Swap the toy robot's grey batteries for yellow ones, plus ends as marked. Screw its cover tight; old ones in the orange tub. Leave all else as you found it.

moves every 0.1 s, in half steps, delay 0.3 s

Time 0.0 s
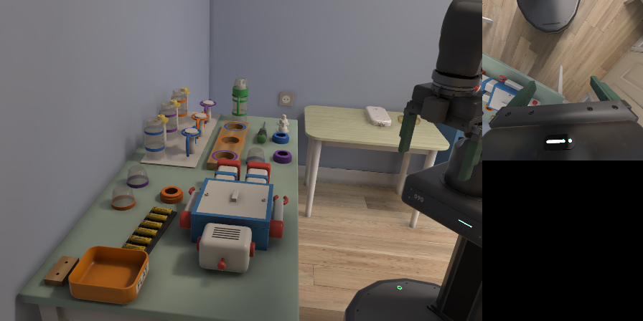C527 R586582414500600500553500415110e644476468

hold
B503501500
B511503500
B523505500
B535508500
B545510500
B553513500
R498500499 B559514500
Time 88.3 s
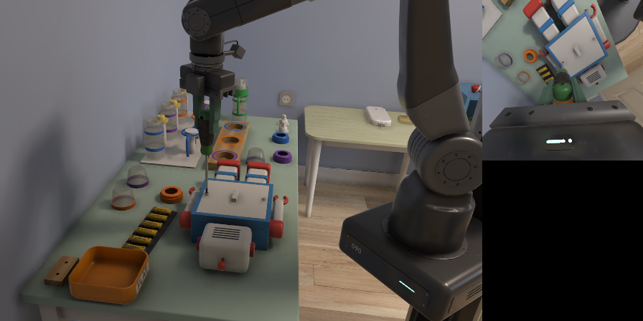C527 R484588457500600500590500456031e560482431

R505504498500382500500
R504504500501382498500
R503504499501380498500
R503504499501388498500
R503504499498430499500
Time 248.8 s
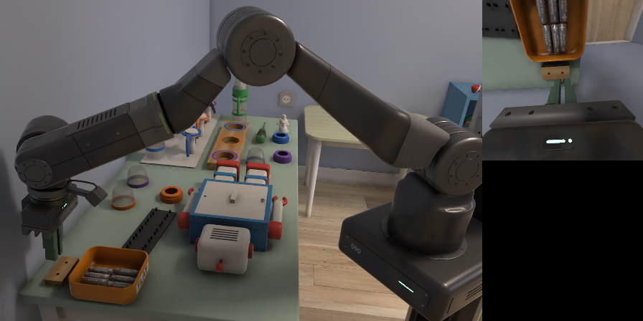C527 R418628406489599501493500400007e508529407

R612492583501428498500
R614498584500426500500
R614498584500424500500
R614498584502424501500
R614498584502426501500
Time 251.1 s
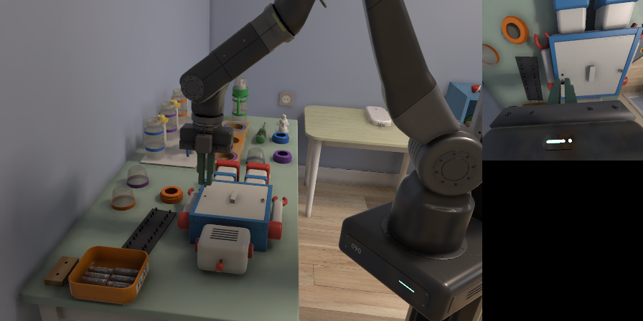C527 R484621456498599490599501488007e540493436

R503512499500498500500
R503510499
hold
hold
R501500498
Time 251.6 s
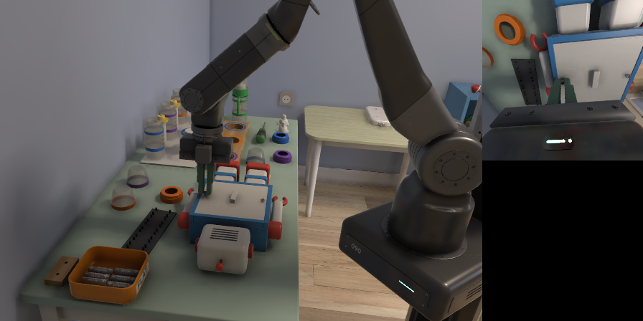C527 R484627456499599490599500489007e536496437

hold
R501500498500500500513
hold
R501498498
hold
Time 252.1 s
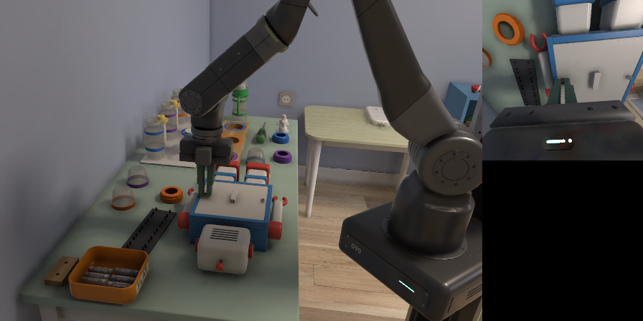C527 R484628456499599490599500489007e536496437

hold
hold
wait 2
R506474514510510498524
R511452535520522497500
R521458563515542497500
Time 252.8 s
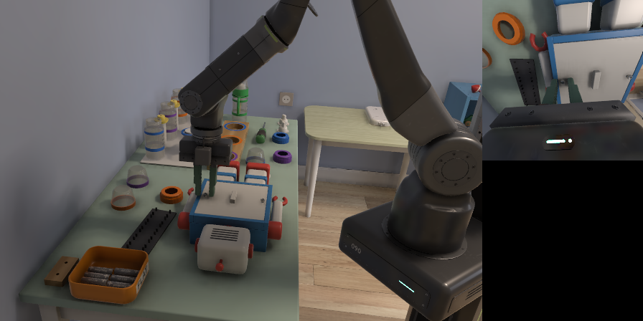C527 R484628456499599490599500489020e536496437

R531482588508560497500
R534494603503568499500
R533496605500570500500
R534496603500572500500
R534498603500572500500
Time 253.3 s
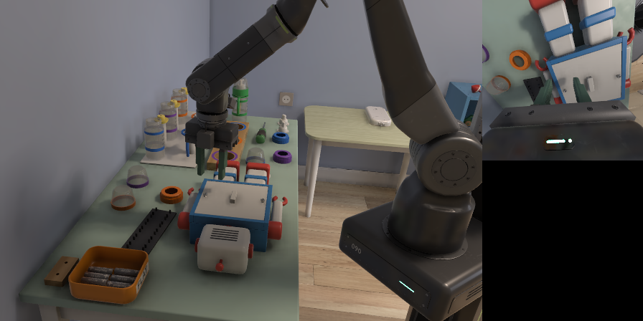C527 R488621471500600500589500455044e542493442

R534498603500572500500
R531498604503572499500
R532498603503572499500
R532498603500572500500
R534496603500572500500
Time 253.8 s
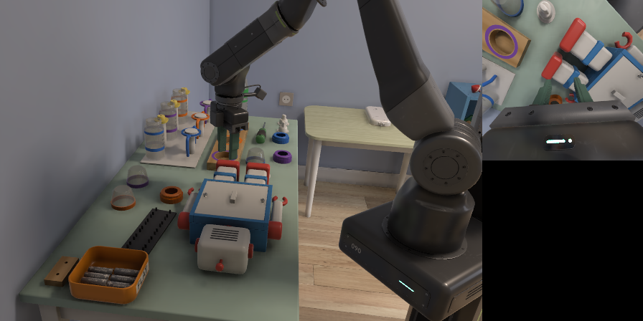C527 R497620499500600499542499409044e545495457

R533496605503572499500
R532498603503572499500
R532498603500572500500
R532498603500572500500
R532498603500572500500
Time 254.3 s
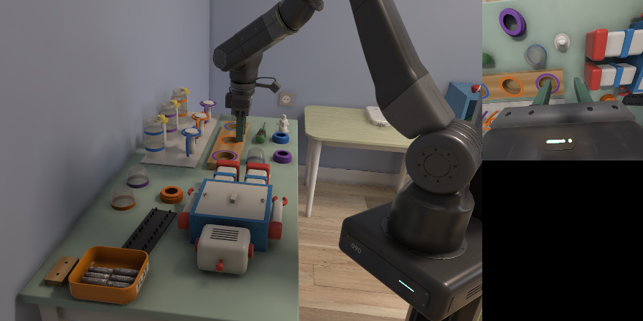C527 R505620528500600500476500403044e547500473

R532496603502572501500
R532496603502572501500
R532498603501572498500
R532498603501570498500
R531498600500570500500
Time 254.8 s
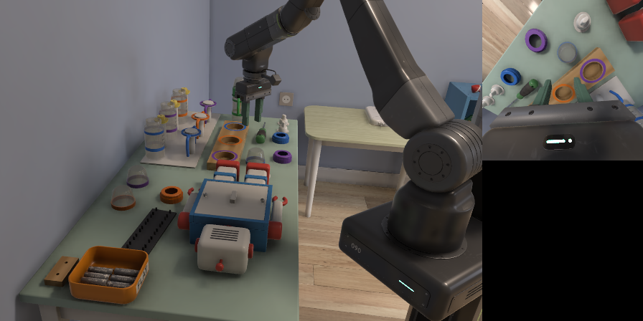C527 R514619556499600500421499439044e550510489

R530498594502566501500
R523498577502554501500
R518498557502540501500
R510498528500522500500
R503498506501508498500
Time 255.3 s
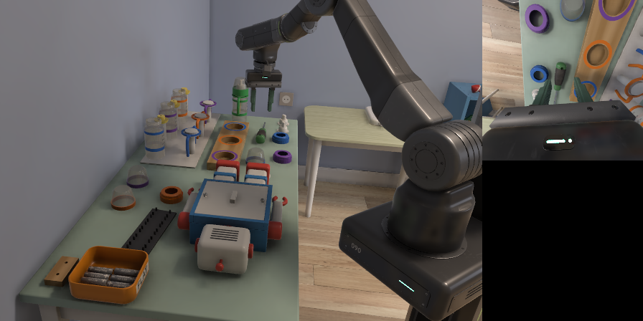C527 R522619582500600500400500497044e552524504

hold
R499498497
hold
hold
hold
